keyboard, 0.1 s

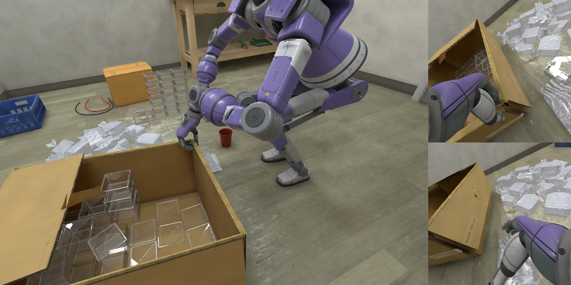R -132 575 965, 30 61 -73, -93 35 -9, 96, tips 15 -23 117, 21 117 118, 4 117 119, -13 117 115. L -122 519 722, 23 97 7, 90 -24 36, 10, tips 8 -29 125, 19 -54 123, 4 -55 123, -12 -55 121. Camera 841, -3 58 81, 100 5 0

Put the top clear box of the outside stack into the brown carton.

L> a8 w11 q1 x10
